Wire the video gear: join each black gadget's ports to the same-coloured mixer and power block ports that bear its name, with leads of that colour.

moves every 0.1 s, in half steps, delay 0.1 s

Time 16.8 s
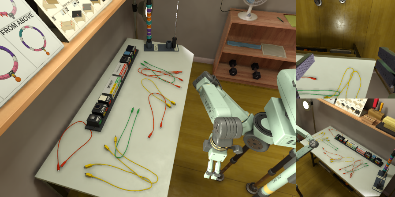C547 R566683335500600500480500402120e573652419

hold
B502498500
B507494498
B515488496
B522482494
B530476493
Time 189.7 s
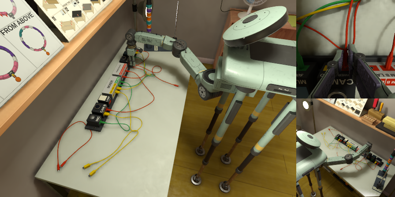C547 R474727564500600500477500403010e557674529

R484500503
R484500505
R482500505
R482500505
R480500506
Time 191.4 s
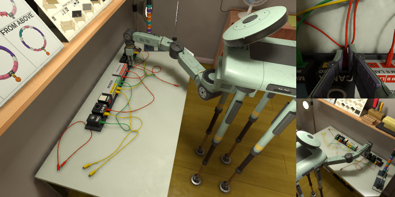C547 R472727565501600499478500403010e552675527

hold
hold
R500500500500500500500
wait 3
R502500500500500500510
R500500500500500500506
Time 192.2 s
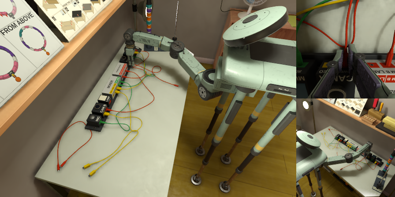C547 R472727565501600500477500403010e553675528

hold
R500500500
R502498500
R504488500500500498500
R508474497
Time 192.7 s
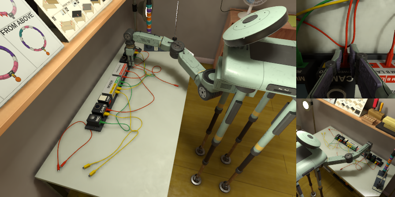C547 R472727565501600500477500403016e553675528

R521454490
R537438483500498500514
R560440467500480500500e576456522
R577458454500456500500e600460528
R588480445498430500500e610474528
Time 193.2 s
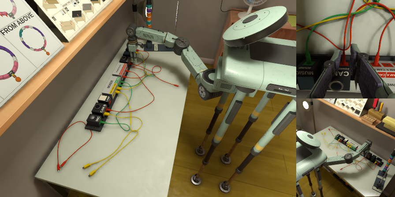C547 R479715561502600500483500402023e562668530

R590494443498412500500e608494526
R592502439498400500500e608502520
R590504441498398500500e599508514
R590504441498398498500e595518511
R590504441498398498500e591524507
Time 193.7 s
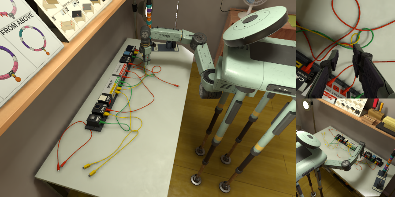C547 R502713546500600502556501417030e591665536

R592506439498396498500e589528503
R592506439498396498500e586532499
R592504441498396498500e586522491
R590504441498398498500e587504481
R592504439498398498500e588500475
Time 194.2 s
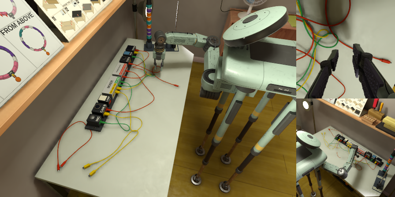C547 R526714530500600502600501493030e614671536

R592506439498396498500e588504471
R588510443498400498500e584502466
R586514443496406498500e581512464
R572524450496428498500e566530473
R555536462498452498500e549546484
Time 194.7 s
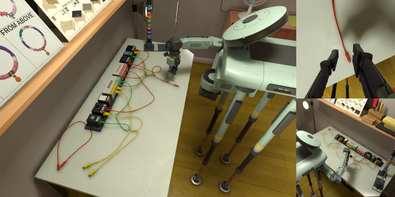C547 R549716515499600501568500573030e637672528

R532538477498474498500e529536492
R515532491
R504518498
R500508500
R498502500500500500500
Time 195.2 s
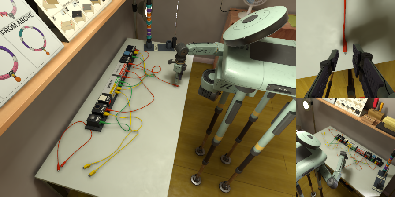C547 R557724509500600500549500587030e645679525

hold
R500500500500500500491
R496510502500498500500
R492522503500494500500
R488540503500490500500
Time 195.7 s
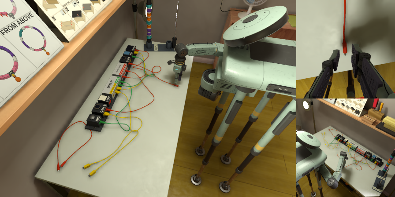C547 R557726510500600500548500588022e644680526

R488550503500490500500e491524509
R492548503500492500500e494518504
R496536500e498514502
R500520500
hold
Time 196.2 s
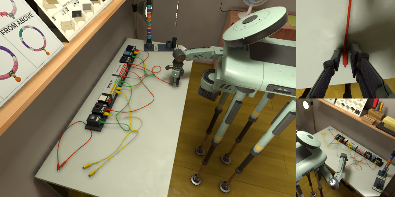C547 R555737510500600500543500590021e643686528

hold
R500500500500500500479
hold
hold
hold
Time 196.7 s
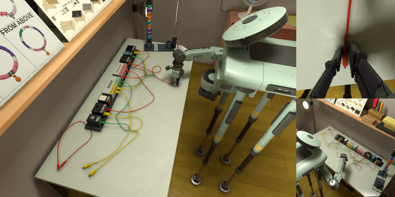C547 R555737510500600500543500590013e643686527

hold
hold
hold
hold
R500486500
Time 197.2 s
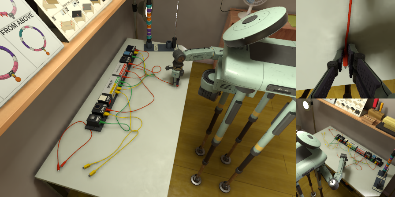C547 R555737510500600500543500590010e643686527

R500468500
R496444500500508500500
R488426501500520500500e484448501
R468420502500548500500e466426505
R446426506500574500500e448412506
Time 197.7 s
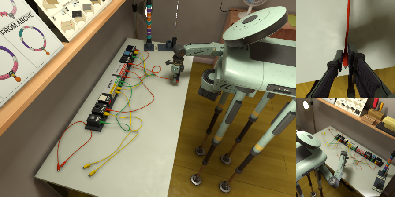C547 R553724510500600500552500586010e641680527

R422448508500592500500e428410507
R409472511500596500500e415428513
R399488512500600500500e402462524
R397496512500602502500e396500532
R400502510500598502500e400506526
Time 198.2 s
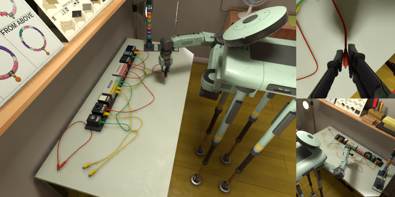C547 R531714513501600500598499520010e621661531

R396502510500602502500e397508520
R397502512502602500500
R399502512502600500500e402504505
R399500512502600502500e404500497
R399502512500598502500e409498491
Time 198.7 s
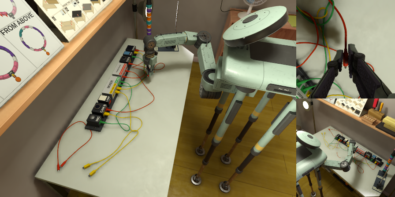C547 R502714516501600500570499428010e590661535

R399502512500600502500e405510489
R399504512502600502500
R399508516502596500500
R406514523502586500500
R421528536500562502500e432514479
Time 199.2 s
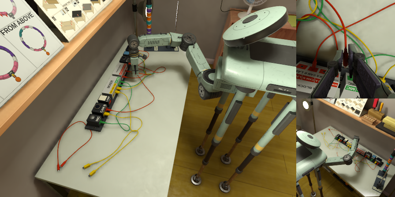C547 R479715519501600500499500400010e570662531

R444544548500534502500e455524489
R468550551500514502500e476530500
R487550545e490530507
R498540532e501522508
R500526522
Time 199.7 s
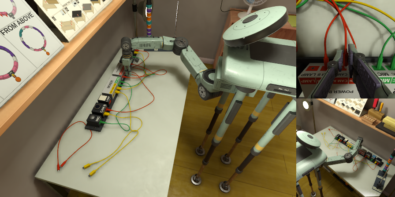C547 R468725530500600499477499403010e558668528

R501512510
hold
hold
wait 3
R496500500
R492502503502500502500
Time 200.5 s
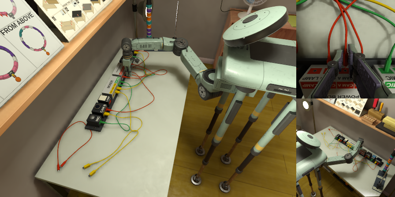C547 R468727532500600500477500403010e558670529

R490502503
R490500503
R490500503
R490500503
R488500503
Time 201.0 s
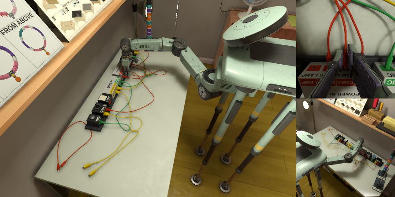C547 R466727532499600501477500403010e556670528

R486500503
R484500503
R484500503
R482500503
R482502503
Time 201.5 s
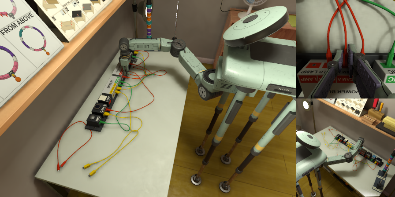C547 R464727533501600500477500403010e553671527

R478502506
R474502506
R498504500500500502500
R498502500
hold
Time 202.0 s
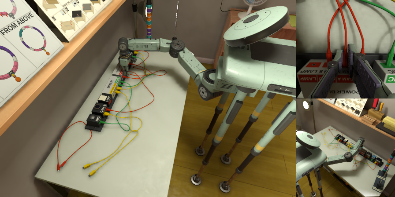C547 R464727533502600500477500403010e552672527

R496502500500500502500
hold
hold
R500500498500500504500
R502500498
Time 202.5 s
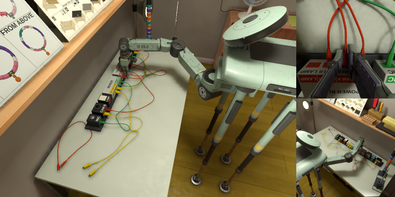C547 R464727533501600500477500403010e553672527

hold
hold
R500498498
R498500498500500498510
R498500498500500498506
R498500500500500500500
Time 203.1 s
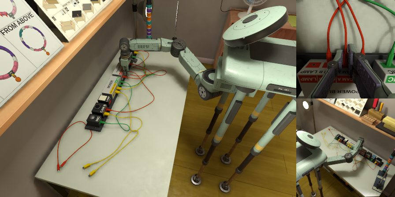C547 R464727533500600500477500403014e554672527

hold
R500494500
R506472498
R512444497
R516410499e513454491
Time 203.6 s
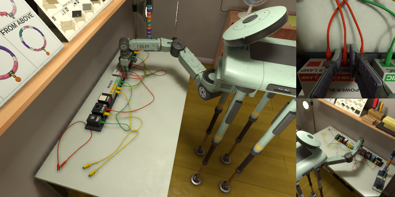C547 R464725532500600500477500403016e554671527

R516392499500500502500e511444485
R512402497e507450483
R510432497
R504466498
hold
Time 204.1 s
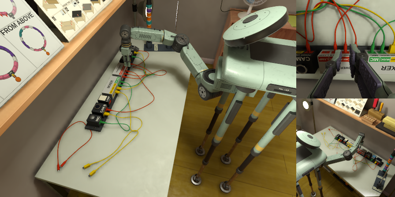C547 R467703532498600501477500403016e557660524

hold
hold
R500500500 B500501500
B500503500
B501507500
B501512500
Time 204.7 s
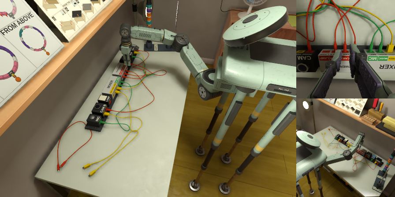C547 R468701531499600500477500403016e556659524

B502516500
B502520500
B503523500
B504527500
B504529500
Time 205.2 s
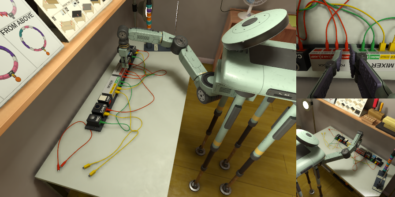C547 R464701523499600500477500403016e553659516

B504533500
B504535499
B505539499
B505541500
B506543500
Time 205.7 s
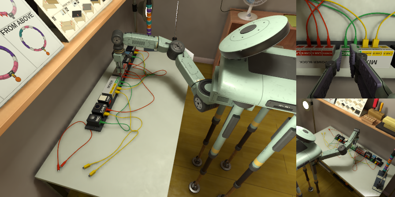C547 R457701508499600500477500403016e546659500

B506543500
R500500502 B506544500
B505546500
B506547500
B506547500
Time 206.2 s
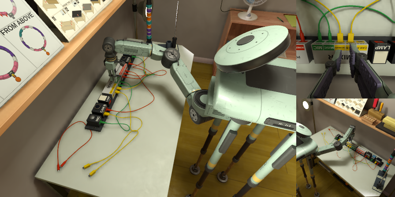C547 R447701487499600500477500403016e536659480

B506547500
B506546500
B506545500
B505543500
B505541500
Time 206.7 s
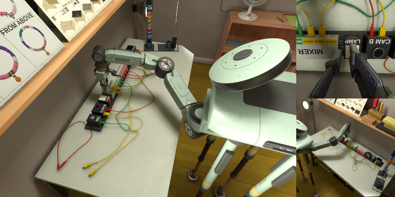C547 R436701465499600501477500403016e525659457

B505541499
B505539500
B504535500
B504532500
B504529500
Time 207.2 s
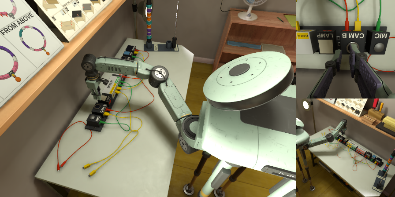C547 R427701445499600501477500403016e515659436

B504526500
B503523500
B502518500
B502515500
B501511500
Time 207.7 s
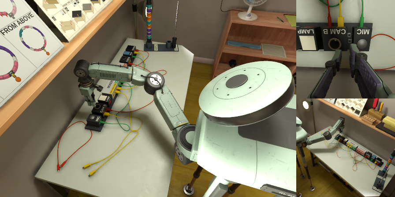C547 R422701435499600501477500403016e511659427

B501508500
hold
hold
hold
R493500485500498500514
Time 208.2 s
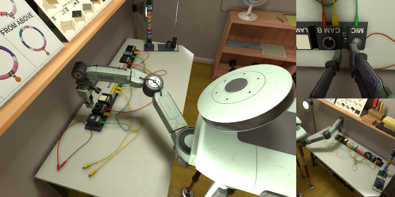C547 R421701432499600501477500403016e509659424

R485502461500492500500
R471506430500476500500
R461508409500458500500e464502479
R451508389500444500500e449502468
R449508382500436500500e443506462
